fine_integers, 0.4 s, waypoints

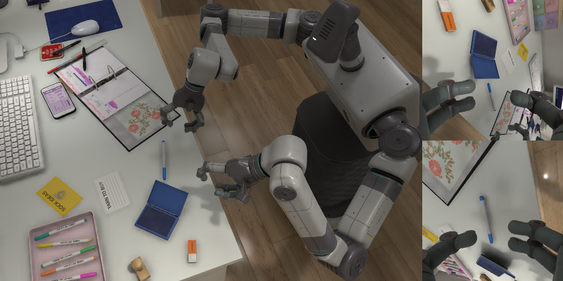R 724 -66 90, 41 13 -90, -88 32 -35, 36, tips 0 -27 130, 12 26 131, -12 26 131. L 713 191 170, 67 -30 -68, 56 -39 73, 40, tips 0 29 129, 12 -28 131, -12 -28 131. Camera 854 587 988, -19 -53 -83, -94 34 1
72415,-6647,8982,-16153,21819,-1901,3599,0,-2722,12985,1152,2597,13056,-1152,2578,13057,71279,19078,17042,20929,11801,6237,4037,0,2936,12937,1151,-2797,13085,-1152,-2824,13090

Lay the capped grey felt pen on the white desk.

done
